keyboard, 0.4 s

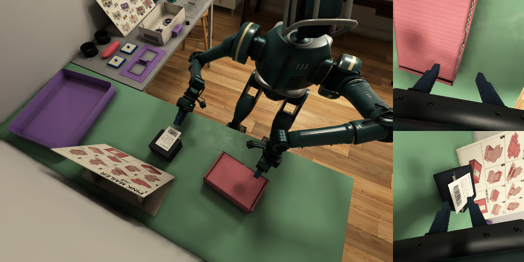R -122 834 486, -46 51 -73, -28 -86 -42, 34. L 243 827 250, -9 98 -17, 59 19 79, 72. Base. Camera 1720, -3 88 47, 100 4 0

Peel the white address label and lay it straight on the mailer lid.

R> a16 f19 s25 k1 j1 x34 L> r2
